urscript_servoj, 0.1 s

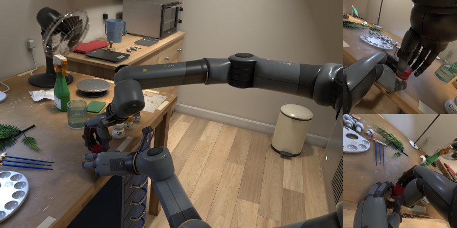R joints 76 39 -71 62 -127 65 -118, 721 -100 56, 1 0 -100, 96 -27 1, 29, tips 14 24 123, 26 70 125, 6 70 124, -14 64 121. L joints 44 6 -60 60 -31 -54 157, 715 -99 22, 66 -56 -50, -67 -74 -6, 35, tips 17 -24 123, 26 -75 124, 6 -76 125, -14 -43 56. Torso joints 536. Camera 294 562 570, 27 -86 -44, -94 -34 9
servoj([1.3292, 0.6762, -1.2426, 1.0874, -2.2112, 1.1289, -2.0570]) # right
rq_move(177) # right
set_thumb([0.014, 0.024, 0.123]) # right
set_index([0.026, 0.070, 0.125]) # right
set_middle([0.006, 0.070, 0.124]) # right
set_ring([-0.014, 0.064, 0.121]) # right
servoj([0.7626, 0.0994, -1.0411, 1.0470, -0.5361, -0.9459, 2.7371]) # left
rq_move(163) # left
set_thumb([0.017, -0.024, 0.123]) # left
set_index([0.026, -0.075, 0.124]) # left
set_middle([0.006, -0.076, 0.125]) # left
set_ring([-0.014, -0.043, 0.056]) # left
set_torso([0.536])

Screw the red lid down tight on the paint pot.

servoj([1.3580, 0.6043, -1.2638, 1.0192, -2.2619, 1.2476, -1.8714]) # right
rq_move(218) # right
set_thumb([0.021, 0.054, 0.113]) # right
set_index([0.024, 0.051, 0.119]) # right
set_middle([0.006, 0.060, 0.121]) # right
servoj([0.7633, 0.0989, -1.0416, 1.0456, -0.5369, -0.9459, 2.7376]) # left
rq_move(203) # left
set_thumb([0.020, -0.055, 0.112]) # left
set_index([0.025, -0.059, 0.121]) # left
set_middle([0.006, -0.059, 0.119]) # left
set_ring([-0.013, -0.043, 0.056]) # left
